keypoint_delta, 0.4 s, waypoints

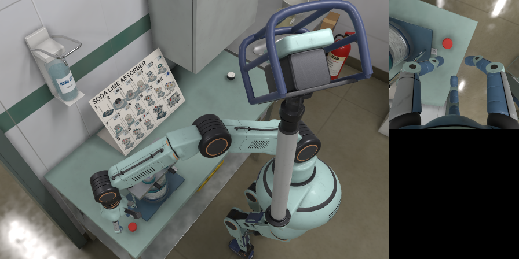R -261 1152 456, 0 100 0, -79 0 -61, 47, tips 0 -31 147, 27 16 147, -27 16 146. Base. Camera 1283, 0 80 60, 100 0 0

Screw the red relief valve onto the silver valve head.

R529587511503500503496499497t500500500i500500500m500500500 B500500500
